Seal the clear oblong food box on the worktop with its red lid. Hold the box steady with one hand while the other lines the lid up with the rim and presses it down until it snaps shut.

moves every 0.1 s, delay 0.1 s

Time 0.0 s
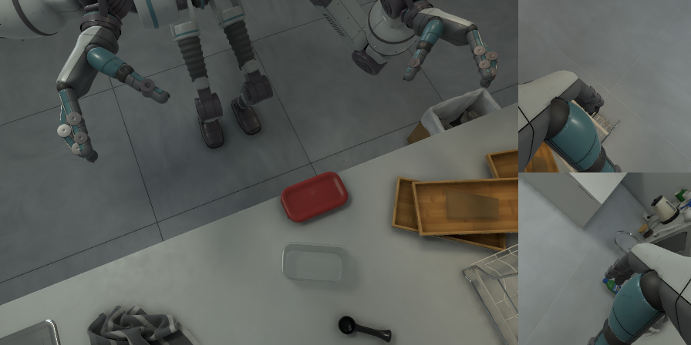C569 R445644327565517426425504434119t521486652i530630654m506630655e324662403 L595678371477509403409533524119t521513652i530370654m506370654e598790470

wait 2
R498501498
R494502496501500500500
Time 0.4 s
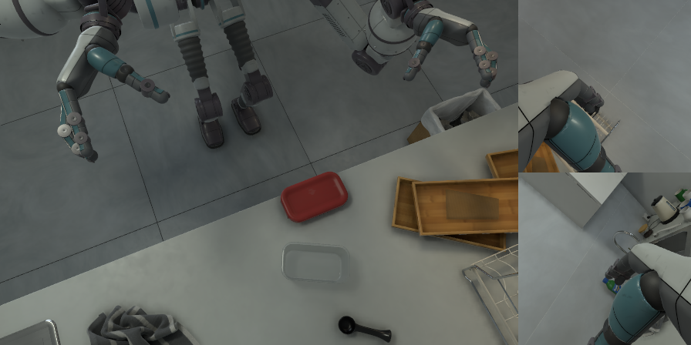C569 R445644327565517426425504434119t521486652i530630654m506630655e324663403 L595678371477509403409533524119t521513652i530370654m506370654e598790470

R489504492501501499500
R486506490502501499500e493512504
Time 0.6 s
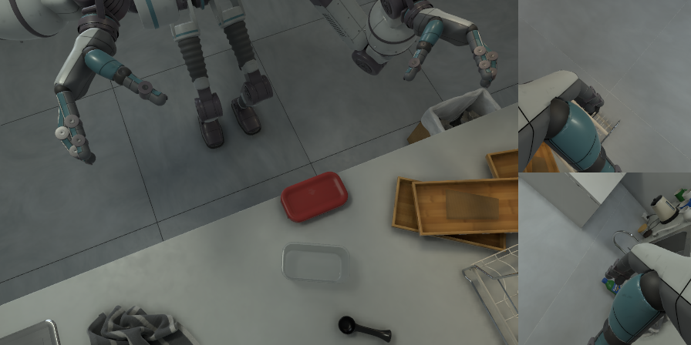C569 R444644326565517426425505434119t521486652i530630654m506630655e323664403 L595678371477509403409533524119t521513652i530370654m506370654e598790470

R483509487502501499500e491515506
R480511484503501499500e490519506
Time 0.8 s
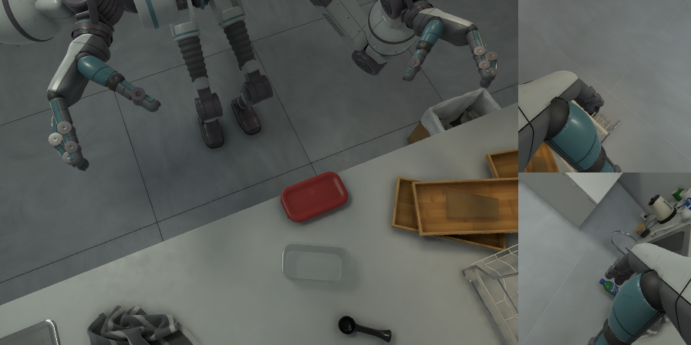C569 R440646324565518426424506435119t521486652i530630654m506630655e322666404 L595678371477509403409533524119t521513652i530370654m506370654e598790470

R477514482503501498500e489524506
R475517480503501498500e489529505
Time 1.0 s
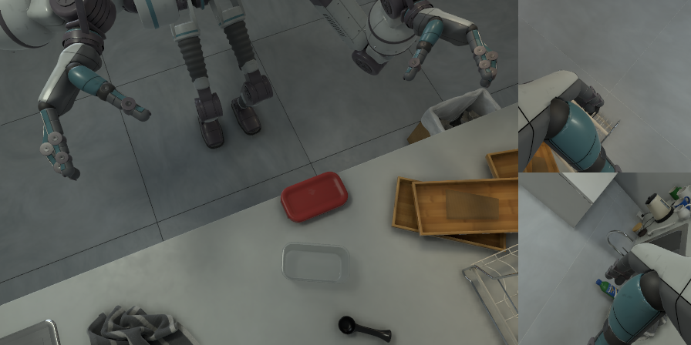C569 R435649319565519426424509436119t521486652i530630654m506630655e318673406 L595678371477509403409533524119t521513652i530370654m506370654e598790470

R475521479504501498500e489532504
R475525477505500498500e490535504
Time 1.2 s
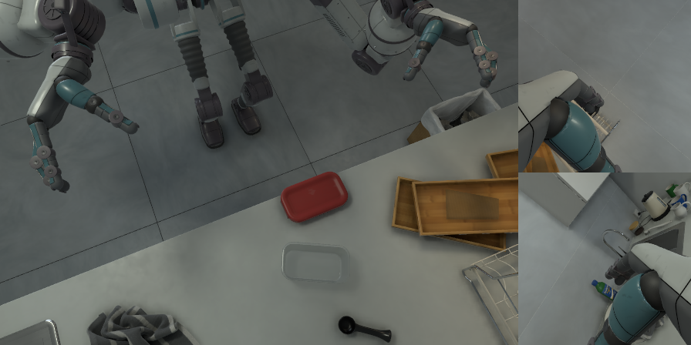C569 R431652316565520426424511436119t521486652i530630654m506630655e317677406 L595678371477509403409533524119t521513652i530370654m506370654e598790470

R477528476505499497500e492537503
R479532475505498497500e494543500
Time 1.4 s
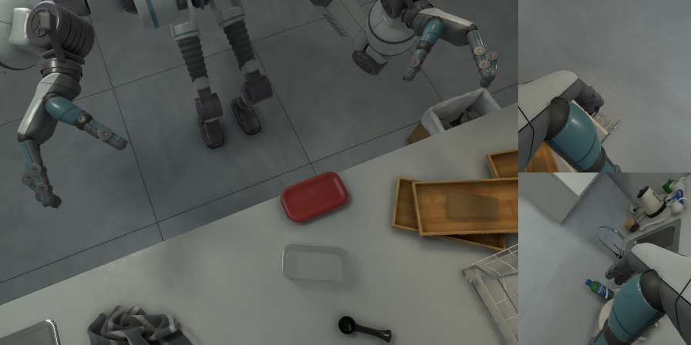C569 R425660309566521428425516436119t521486652i530630654m506630655e314688407 L595678371477509403409533524119t521513652i530370654m506370654e598790470

R483537475505497497500
R488541475505497497500e499546497 Le500500500
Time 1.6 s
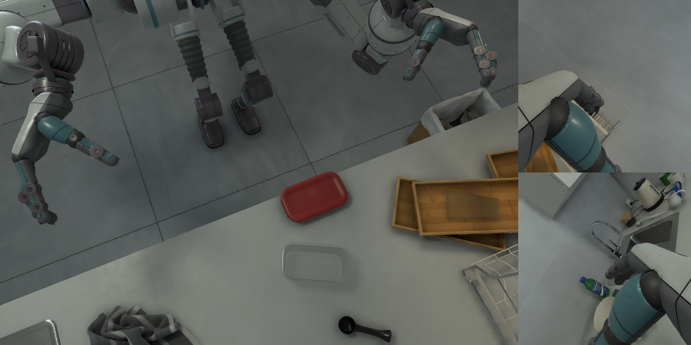C569 R421667304568523430427520435119t521486652i530630654m506630655e313698407 L595678371477509403409533524119t521513652i530370654m506370654e598790471

R495544475504496497500e503548494
R504549473504493498500e507553490
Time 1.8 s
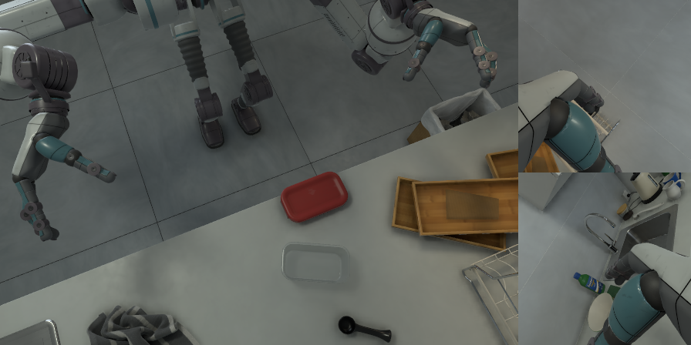C569 R420676299570523433429523434119t521486652i530630654m506630655e314707406 L595678371477509403409533524119t521513652i530370654m506370654e598790470

R511553473505492498500e512552487
R519550476504491499500e514548486
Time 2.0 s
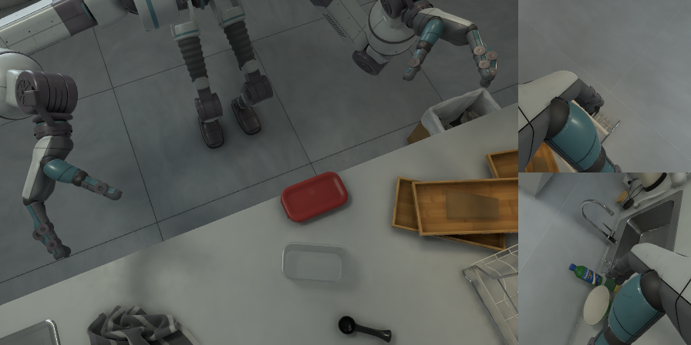C569 R422687293575525439434527430119t521486652i530630654m506630655e316718403 L595678371477509403409533524119t521513652i530370654m506370654e598789470

R528551480502490500500e519548484
R537551482501489501500e522546482
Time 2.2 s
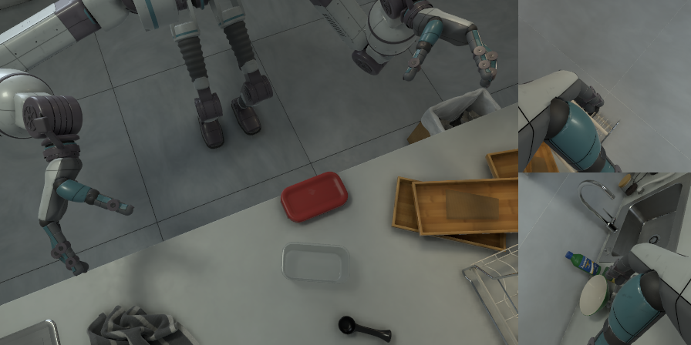C569 R427695290578526443438528427119t521486652i530630654m506630655e318723402 L595678371477509403409533524119t521513652i530370654m506370654e598789470

R545549484500488501500e526543480
R551548487500487502500e528540479
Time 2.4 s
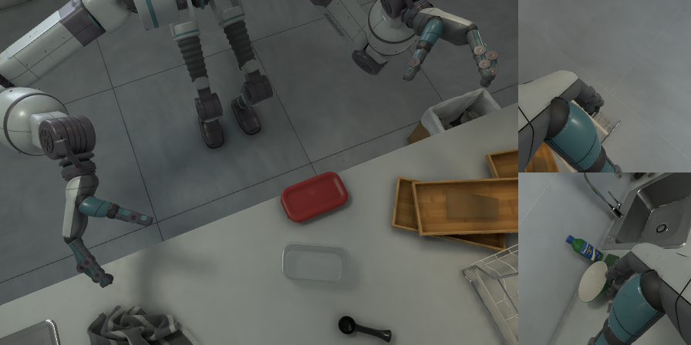C569 R438708286584527452446528420119t521486652i530630654m506630655e325738396 L595678371477509403409533524119t521513652i530370654m506370654e598790470

R556544492499486503500e529535479
R560540497497486504500e531531479
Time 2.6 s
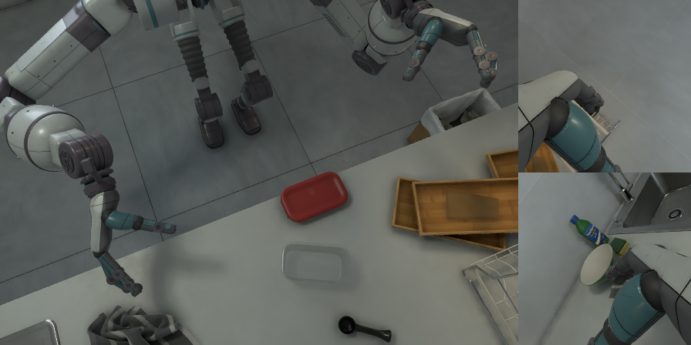C569 R451718284588529461454526415119t521486652i530630654m506630655e332745391 L595678371477509403409533524119t521513652i530370654m506370654e598790470

R562537501496486505500e531527479
R561535503495486505500e530522480
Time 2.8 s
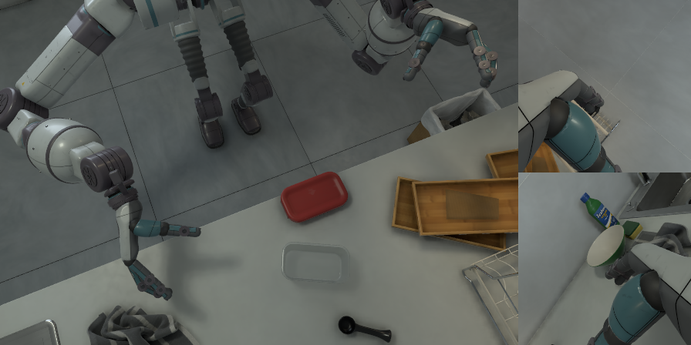C569 R464726285590531470463522410119t521486652i530630654m506630655e339751386 L595678371478509403409533524119t521513652i530370654m506370654e598790470

R558532506494487505500e529518482
R554527508494488505500e527515484
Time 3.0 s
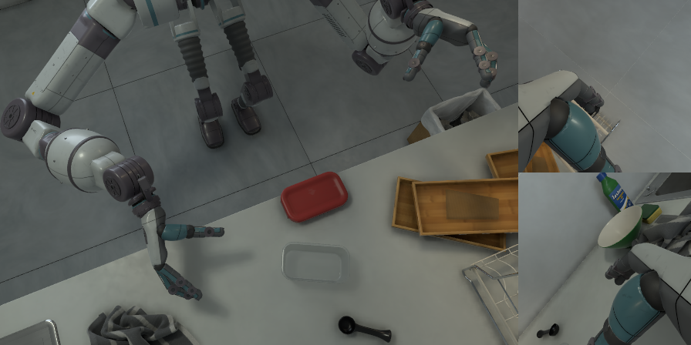C569 R478733286592533478471516406119t521486652i530630654m506630655e345755382 L595678371477509403409533524119t521513652i530370654m506370654e598790470

R549524510494488506500e525512485
R544521511494489506500e522509487
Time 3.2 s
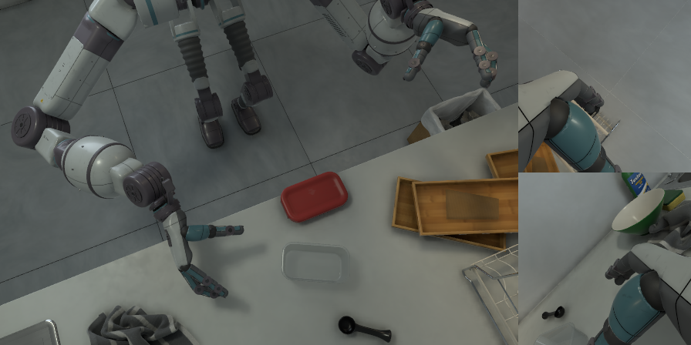C569 R486737288592535483477512403119t521486652i530630654m506630655e348757380 L595678371477509403409533524119t521513652i530370654m506370654e598790470

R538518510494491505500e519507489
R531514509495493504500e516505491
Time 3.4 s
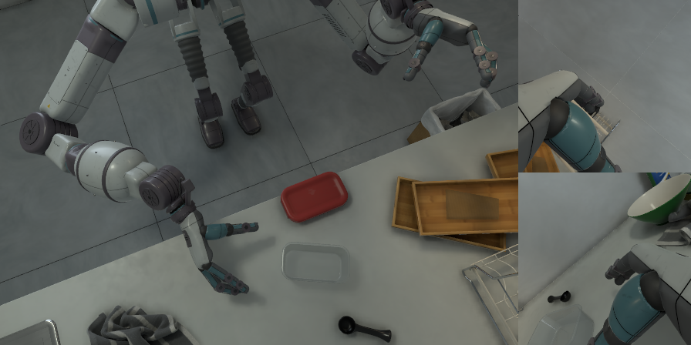C569 R497742291591540489486506401119t521486652i530630654m506630655e356759376 L595678371477509403409533524119t521513652i530370654m506370654e598790470

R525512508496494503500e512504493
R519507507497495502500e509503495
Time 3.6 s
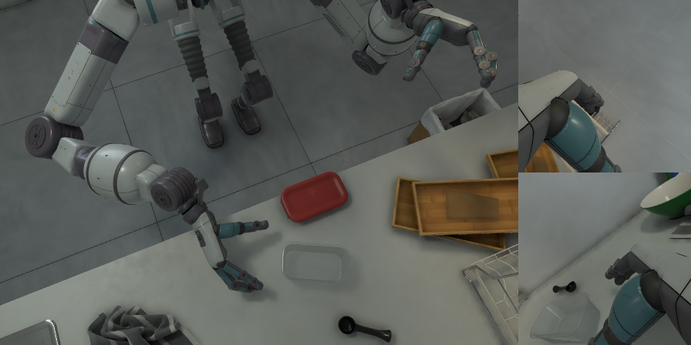C569 R503745293591541492490502401119t521486652i530630654m506630655e359760374 L595678371477509403409533524119t521513652i530370654m506370654e598790470

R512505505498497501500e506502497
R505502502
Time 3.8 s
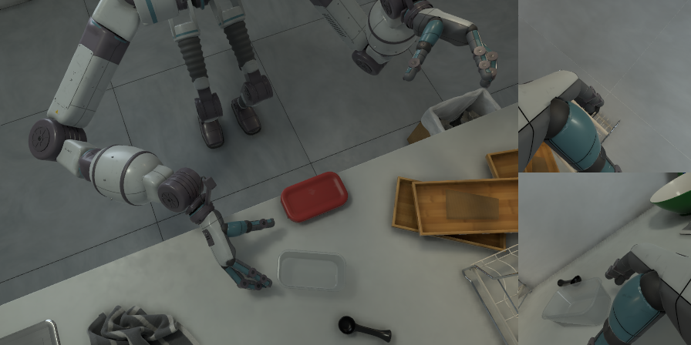C569 R506746294590542494493500400119t521486652i530630654m506630655e360761373 L595678371477509403409533524119t521513652i530370654m506370654e598790470

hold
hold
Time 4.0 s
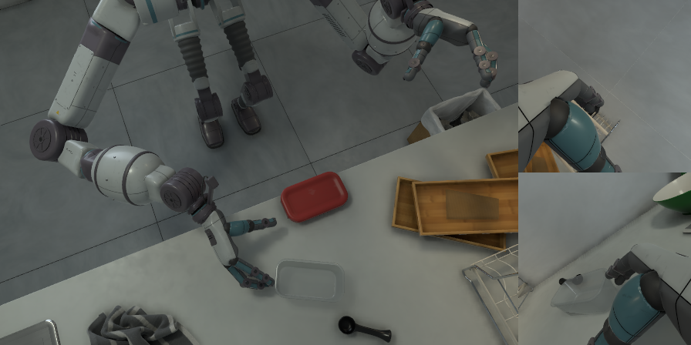C569 R507746294590542494493500400119t521486652i530630653m506630655e360761373 L595678371477509403409533524119t521513652i530370654m506370654e598790470

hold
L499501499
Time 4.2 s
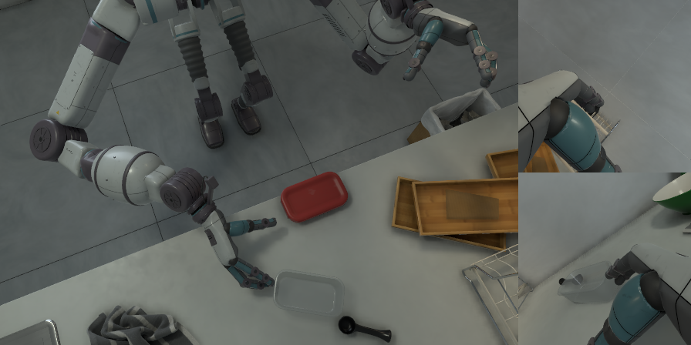C569 R507746294590542494493500400119t521486652i530630654m506630655e360761373 L595678371477509403409533524119t521513652i530370654m506370654e598790470

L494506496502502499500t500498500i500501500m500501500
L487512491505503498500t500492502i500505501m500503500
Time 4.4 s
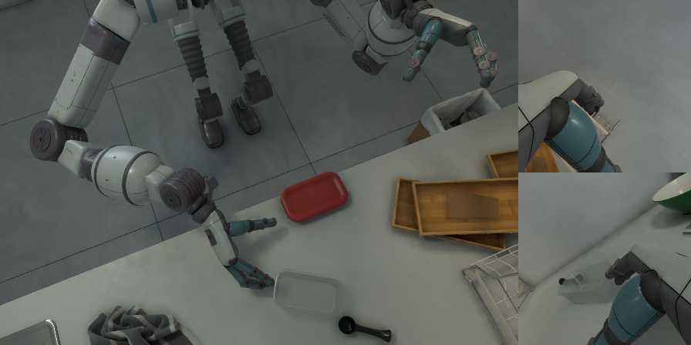C569 R506746294590542494493500400119t521486652i530630654m506630655e360761373 L594679370476510403409533526119t521513652i530371654m506370654e598790471

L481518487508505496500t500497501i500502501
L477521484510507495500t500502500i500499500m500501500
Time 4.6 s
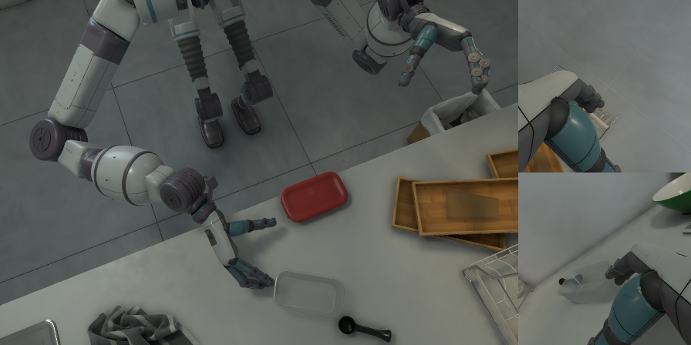C569 R506746294590542494493500400119t521486652i530630654m506630655e360761373 L590683368474516405411534530115t522508653i530374654m506372654e599789471

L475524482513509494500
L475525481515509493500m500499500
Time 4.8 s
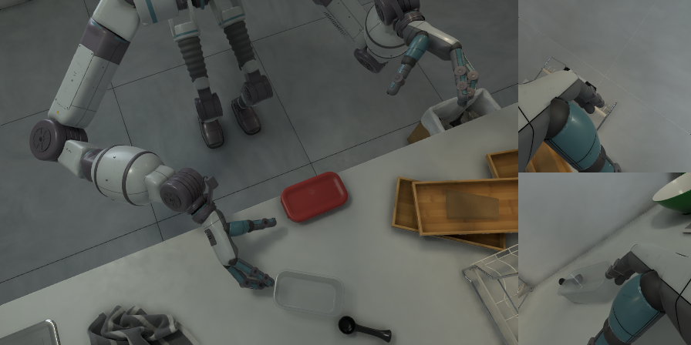C569 R506746294590542494493500400119t521486652i530630654m506630655e360761373 L585688364469525408414535539119t521511653i530372654m506372654e601787472

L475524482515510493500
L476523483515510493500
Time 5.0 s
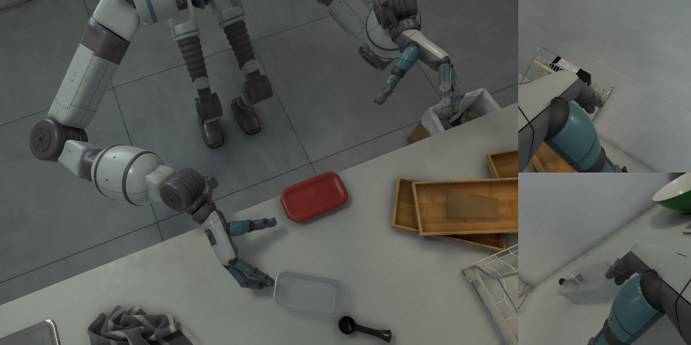C569 R506746294590542494493500400119t521486652i530630654m506630655e360761373 L579694360464537414419534548119t521512652i530372654m506372654e605783471

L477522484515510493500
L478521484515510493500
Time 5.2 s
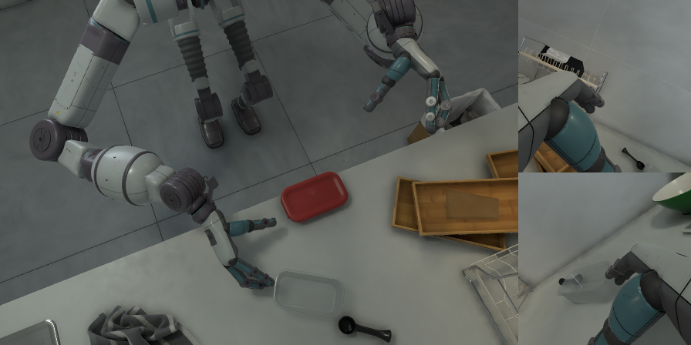C569 R506746294590542494493500400119t521486652i530630654m506630655e360761373 L574700357461548421424532557119t521512652i530372654m506372654e608779470

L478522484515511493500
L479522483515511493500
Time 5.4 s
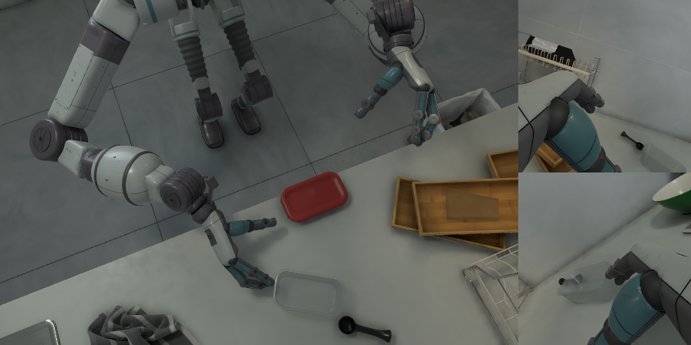C569 R506746294590542494493500400119t521486652i530630654m506630655e360761373 L569705354458558430431529566119t521512652i530372654m506372654e610775467

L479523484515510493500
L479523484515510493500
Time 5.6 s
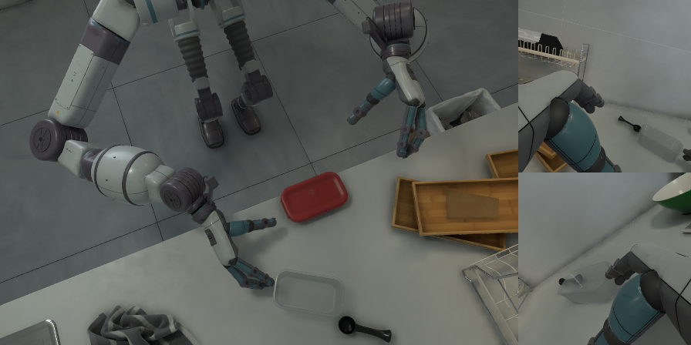C569 R506746294590542494493500400119t521486652i530630654m506630655e360761373 L564711351456567440437525574119t522512652i530372654m506372654e612771463

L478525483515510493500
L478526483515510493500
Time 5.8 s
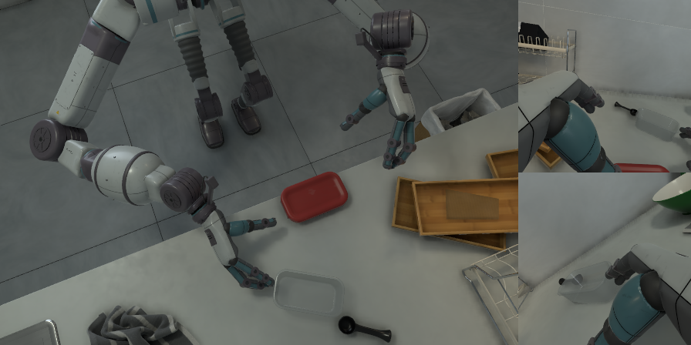C569 R506746294590542494493500400119t521486652i530630654m506630655e360761373 L560717348456575451444519581119t522512652i530372654m506372654e612768458

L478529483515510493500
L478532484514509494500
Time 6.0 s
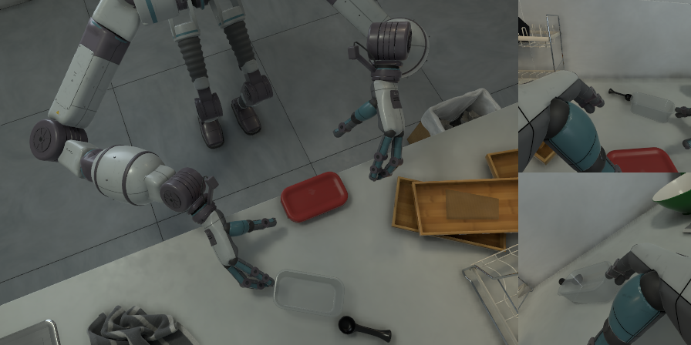C569 R506746294590542494493500400119t521486652i530630654m506630655e360761373 L555723345457582463451513586119t521512652i530372654m506372654e611765453

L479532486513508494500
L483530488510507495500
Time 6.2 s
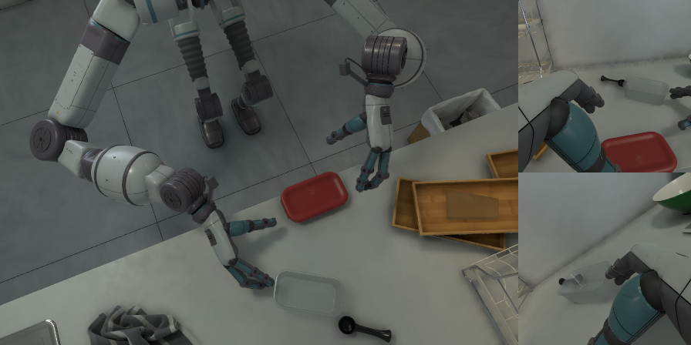C569 R506746294590542494493500400119t521486652i530630654m506630655e360761373 L550731342459587475457506590119t521512652i530372654m506372654e609764448

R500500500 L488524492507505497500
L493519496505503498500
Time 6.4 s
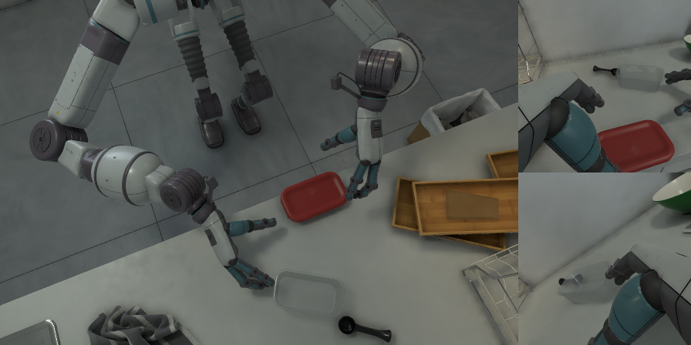C569 R506746294590542494493500400119t521486652i530630654m506630655e360761373 L548737340460590481461502592119t522512652i530372654m506372654e608764446

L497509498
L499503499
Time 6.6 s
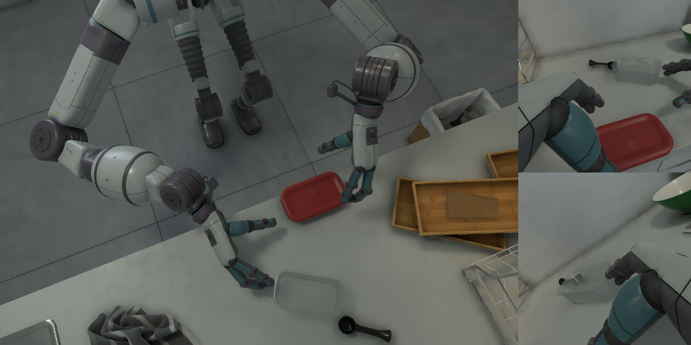C569 R506746294590542494493500400119t521486652i530630654m506630655e360761373 L547739340461590484462500592119t522512652i530372654m506372654e607764445

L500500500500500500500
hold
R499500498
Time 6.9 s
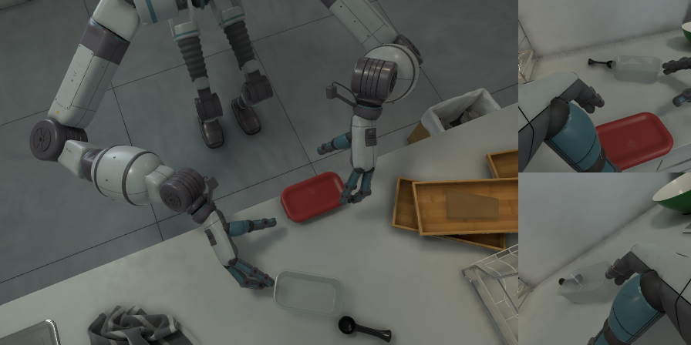C569 R506746294590542494493500400119t521486652i530630654m506630655e360761373 L547739340461591484462500592119t522512652i530372654m506372654e607764445

R497499490500501500500
R493499479500502500500
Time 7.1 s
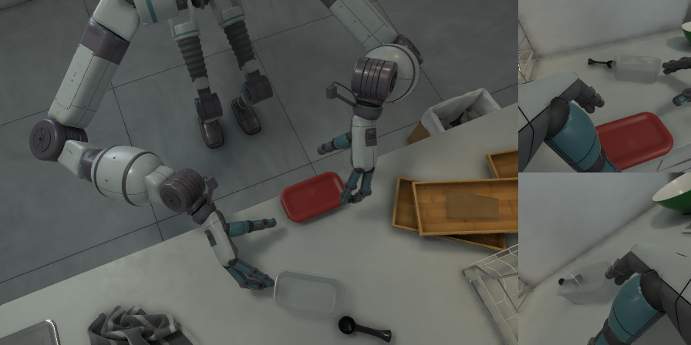C569 R506746293590542493492500400119t521486652i530630654m506630655e360761373 L547739340461591484462500592119t522512652i530372654m506372654e607764445

R490498469500504500500
R487497463499505500500
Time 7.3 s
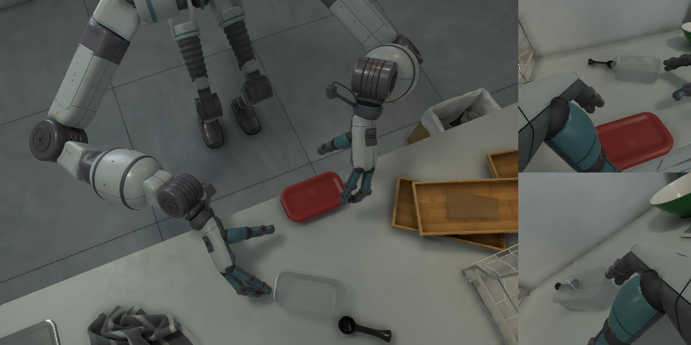C569 R504746286590542491490500401119t521486652i530630654m506630655e361760372 L547739340461591484462500592119t522512652i530372654m506372654e607764445

R489498466499505500500
R491498474500504500500
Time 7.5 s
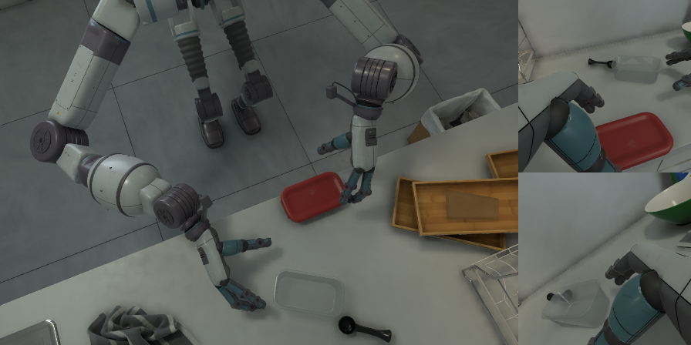C569 R501745278590542488487500401119t521486652i530630654m506630655e362759371 L547739340461591484462500592119t522512652i530372654m506372654e607764445

R495499486
hold
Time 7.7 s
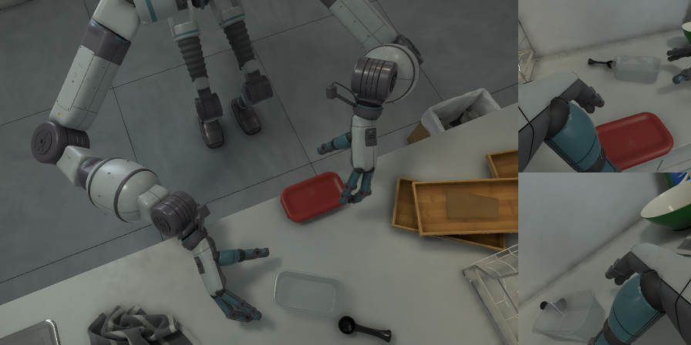C569 R500745275590542487485500401119t521486652i530630654m506630655e363758370 L547739340461591484462500592119t522512652i530372654m506372654e607764445

hold
R500500500
R501502499t500502501i500498501m500498500 L500500499t500496501i500502500m500502500
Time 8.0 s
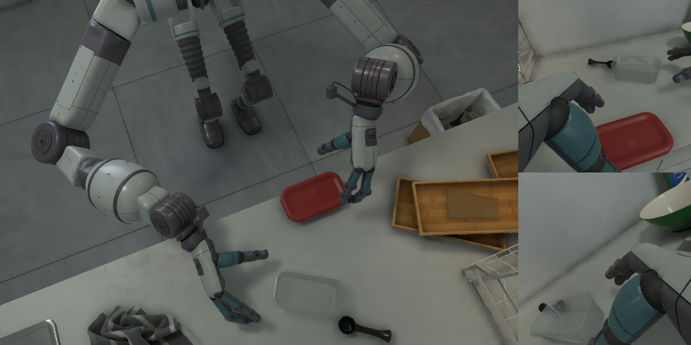C569 R500745275590542486485500401119t521486652i530630654m506630655e363759370 L547739340461590484462500592119t522512652i530372654m506372654e607764445

R506510499t500505501i500495501m500495500 L495503492m500501500
R512518498t500508501i500492501m500492500 L490507486t500493502i500502501m500502500
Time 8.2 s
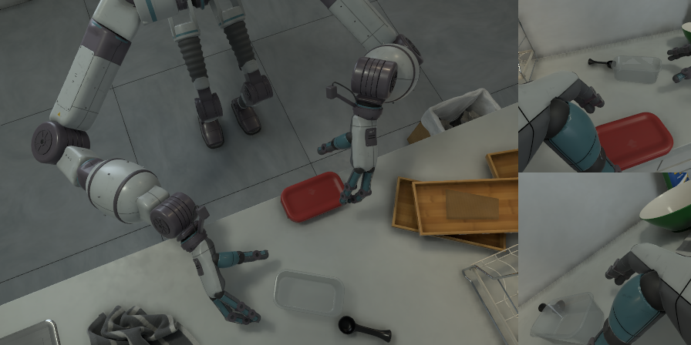C569 R500745275590542486485500401119t521488652i530628654m506629654e364760370 L547739340461590484462500592116t522510653i530374654m506373654e607765444

R522524496t500509501i500491500m500490500 L487514483t500499500i500502500e492503491
R531522495t500510500i500491500m500489500 L486521485t500499500
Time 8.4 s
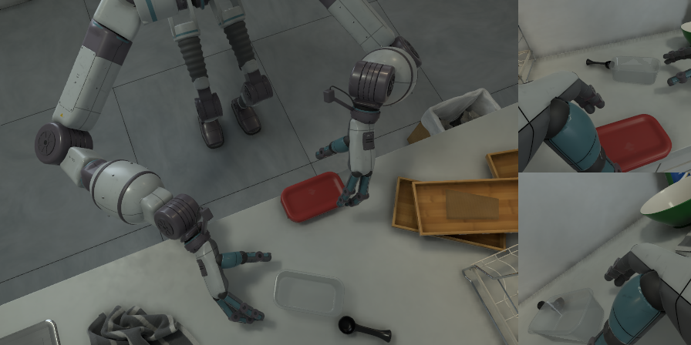C569 R504750274590542486485500401108t522494653i530622655m506623654e368763369 L544741336461590484462500592113t522507654i530374655m506373654e605765442

R532516495t500510500i500491500m500489500 L487524489t500497501i500504501m500501501
R529512496t500510500i500490500m499489500 L488525492500499500500t500501500i500499500m500502500
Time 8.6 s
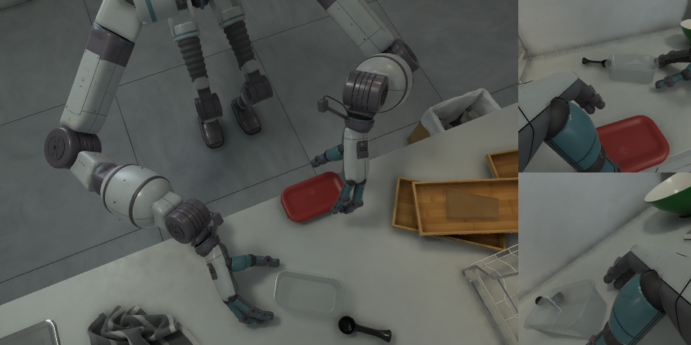C569 R509753273590542486485500401099t522498654i530617655m507619654e371765369 L542745334461591484462500593111t522507654i530377655m506374654e604766442

R523511497t500510500i500490500m498488501 L491522494
R518511498t500511500i500489500m497487501 L492520495
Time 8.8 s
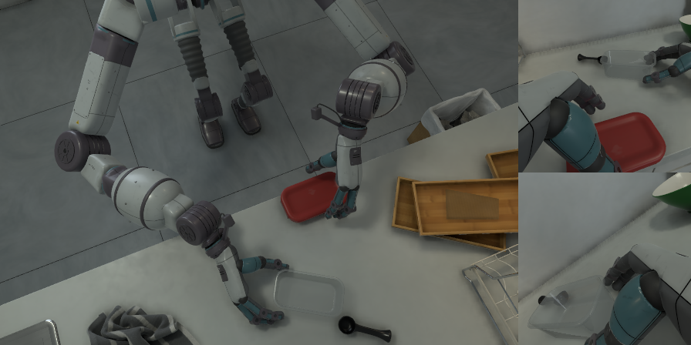C569 R515754272590542485484498401084t522506653i530609655m509612653e379768367 L538751332461591484462500592110t522507654i530377655m506375655e601770442

R512511499t500509500i500496500m497489501 L495515496
Rt500498500i500501500m497495501 L496511497
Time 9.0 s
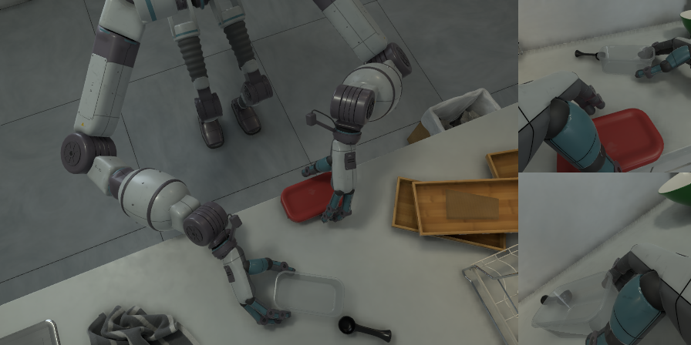C569 R518754271590542484484497401074t522511653i530605655m509607654e381768367 L537755331461591484461500592111t522507654i530376655m506376654e600772443

Rm497495501
hold
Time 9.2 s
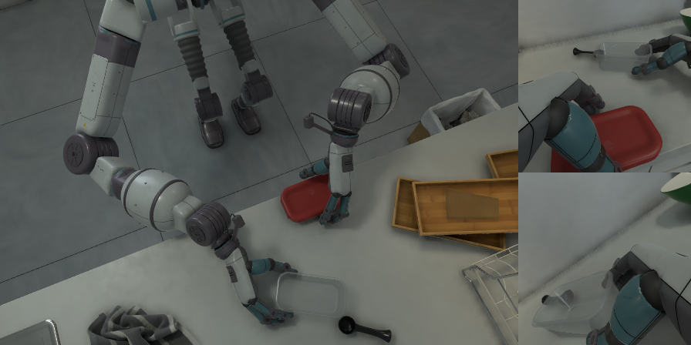C569 R518754272590541484484497401074t522510653i530606655m509605654e381769367 L536756331461591484461500592112t522508654i530376655m506376654e600773443

Rm496495500
Rt500499500
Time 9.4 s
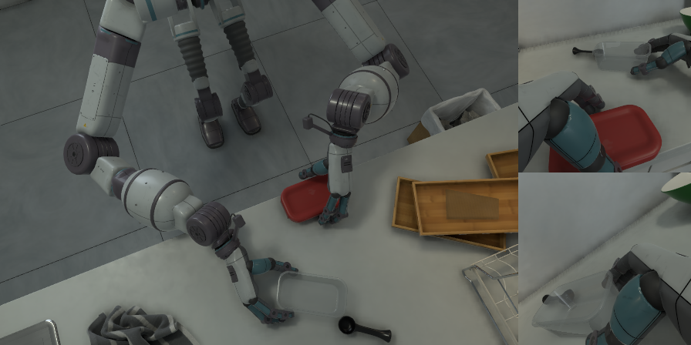C569 R519754272590541484484497401075t521509653i530606655m509604654e381769367 L536756331461591484461500592112t522508654i530376655m506376654e600772443

Rt500504500i500498500m496499500
R502510500t500507500i500496500m496498500
Rt500510500i500494500m497497500
hold
Rt500508500i500493500m496495501
